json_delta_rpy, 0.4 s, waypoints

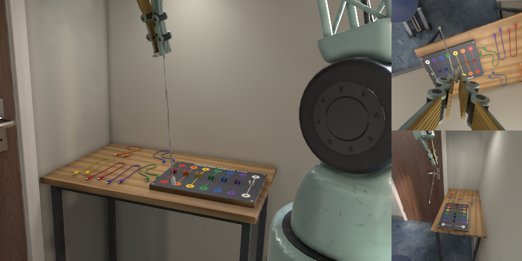R 510 -383 1246, -13 -32 -94, 90 -44 3, 10. Base. Camera 85 531 1284, 32 -91 -25, -94 -34 3

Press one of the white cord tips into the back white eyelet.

{"arm": {"position": {"x": -118.4, "y": 25.3, "z": -51.8}, "rotation": {"roll": 1.1, "pitch": 1.4, "yaw": -8.6}, "grip": 0.03}, "base": {"forward": 0.0, "left": -0.1, "turn_left": 0.0}}
